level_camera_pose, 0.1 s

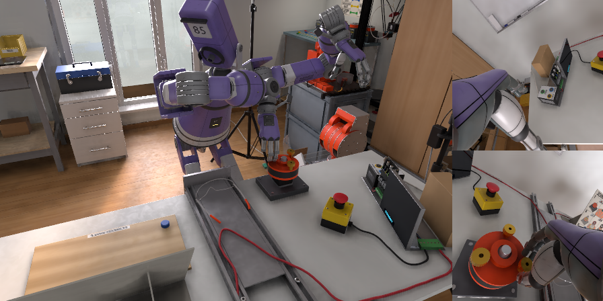R 148 555 929, 0 100 0, 0 0 -100, 29, tips 15 25 125, 24 69 125, 6 68 125, -10 40 63. L 428 354 1104, 0 100 0, -69 0 72, 96, tips 15 12 123, 21 -106 124, 4 -106 125, -13 -107 122. Base. Camera 688, -1 50 87, 100 1 0
R537639482500600500500500400029t500500500i500500500m500500500r500500500 L607588526500600500431500572096t500500500i500500500m500500500r500500500 B500500500

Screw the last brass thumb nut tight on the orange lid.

R537639482500600500551500414029r500500502
